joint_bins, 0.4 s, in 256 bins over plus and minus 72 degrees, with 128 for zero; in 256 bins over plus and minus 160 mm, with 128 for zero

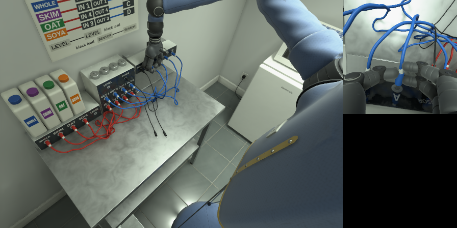R joints 105 43 -118 95 -72 9 52, 812 -336 170, 0 -1 -100, 2 100 -1, 5, tips 0 -14 158, 15 13 159, -15 15 160. Torso joints 799. Base. Camera 243 391 898, 31 -55 -77, -80 -59 10

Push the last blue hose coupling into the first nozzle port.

128 127 128 126 128 128 127 0 128 129 127 128 127 127 128 126 127 128 128 128 128
